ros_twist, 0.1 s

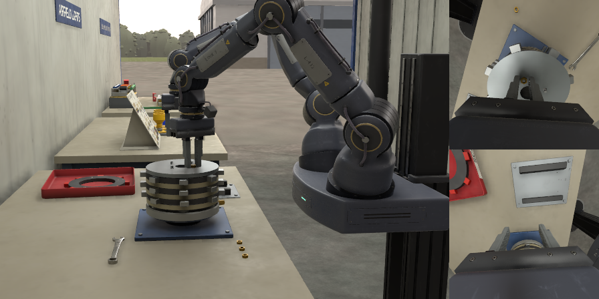R 490 -298 1041, 0 0 -100, -100 0 0, 62. L 462 -21 1000, -1 0 -100, 91 42 0, 19. Base. Camera 516 1374 1289, -10 -98 -18, -100 10 0

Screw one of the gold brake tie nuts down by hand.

right_twist: {linear: {x: 0.000, y: 0.000, z: 0.000}, angular: {x: 0.00, y: 0.00, z: 0.00}}
right_gripper: {position: 0.062}
left_twist: {linear: {x: 0.000, y: 0.000, z: 0.000}, angular: {x: 0.00, y: -0.01, z: 2.18}}
left_gripper: {position: 0.019}
cmd_vel: {linear: {x: 0.000, y: 0.000}, angular: {z: 0.00}}
